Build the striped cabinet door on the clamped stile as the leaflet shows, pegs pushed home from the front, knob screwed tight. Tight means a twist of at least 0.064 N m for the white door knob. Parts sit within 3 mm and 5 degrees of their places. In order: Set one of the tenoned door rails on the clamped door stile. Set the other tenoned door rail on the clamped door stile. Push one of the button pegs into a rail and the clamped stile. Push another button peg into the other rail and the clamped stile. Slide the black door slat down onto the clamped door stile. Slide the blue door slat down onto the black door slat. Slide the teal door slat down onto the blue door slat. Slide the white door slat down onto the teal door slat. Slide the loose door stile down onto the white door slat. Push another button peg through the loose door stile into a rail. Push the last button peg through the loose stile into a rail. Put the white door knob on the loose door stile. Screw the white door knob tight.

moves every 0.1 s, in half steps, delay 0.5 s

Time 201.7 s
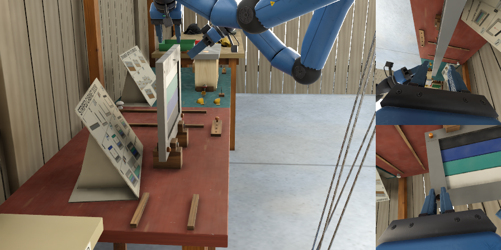C518 R496560646424564507491500400015e592565598 L481540604504582558400499509048e538516524

R490498501
R490498501
R489500500
R489500500
R490500501
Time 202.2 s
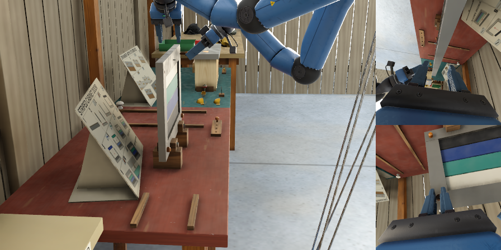C518 R495560646424564507491500400015e592565598 L481540604504582558400499509048e538516524

R490500501
R489498500
R489500500
R490500501
R490498501
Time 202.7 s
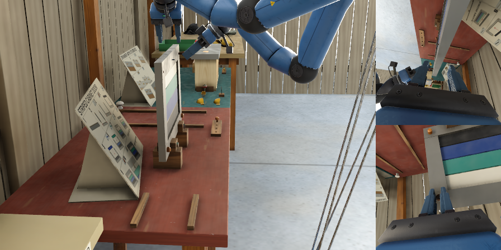C518 R492560646424564507491500400015e590564599 L481540604504582558400499509048e538516524

R490500501
R488500502
R487500500
R500500500500500500500
hold
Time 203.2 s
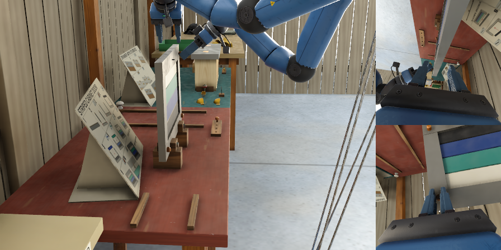C518 R489560646424564507491500400015e588564599 L481540604504582558400499509048e538516524

hold
hold
hold
hold
R497500499500500500519
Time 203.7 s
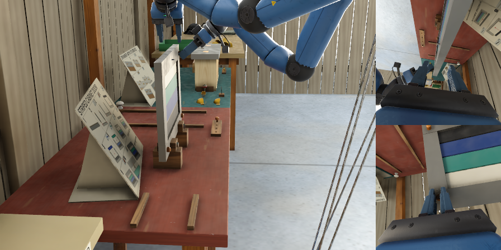C518 R488560646424565507491500400015e587563600 L481540604504582558400499509048e539516524

hold
hold
hold
hold
hold
R498500501
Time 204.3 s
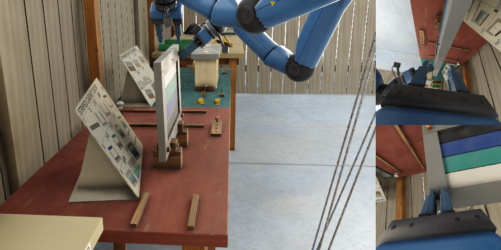C518 R488560646424565507491500400015e587563600 L481540604504582558400499509048e538516524

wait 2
R506496500
R516492498
R532488499
R544484499
R547490502506496498500
R543504508513492493500
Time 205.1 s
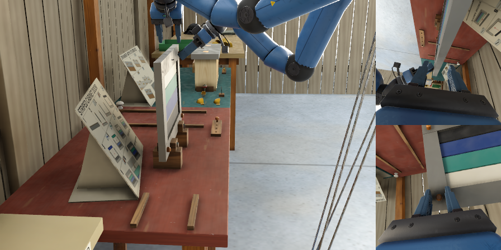C518 R488560646424565507491500400034e587563600 L481540604504582558400499509048e538516524

R531524516521486486500
R520540525527480482500
R518556534536472476500
R521568541542468470500
R524574544545466467500
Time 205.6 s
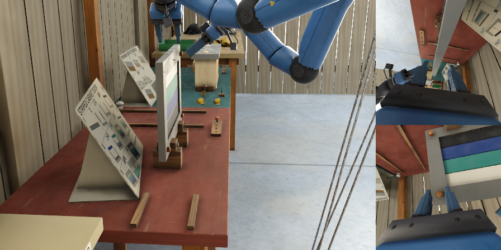C518 R497557646424565508492502400034e591565599 L481540604504582558400499509048e538516524

R526576548547462466500
R528576547549460464500
R528574547547460460500
R528574547547460458500
R526572550545460459500
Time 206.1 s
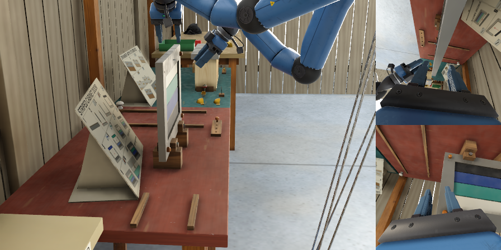C518 R504570654436576513516529406034e592565599 L481541604504582558400499509048e538516524

R528570547543460459500
R528566547542460457500
R529566547540458456500
R527562546537458455500
R526558542536462457500
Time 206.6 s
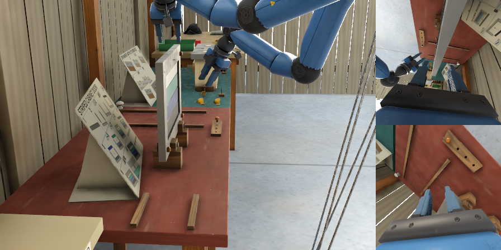C518 R512591667459587529562550439034e592565599 L481540604504582558400499509048e538516524

R522550539531466463500
R519542529525472470500
R514530522519478476500
R509520514514484485500
R507510508507492491500
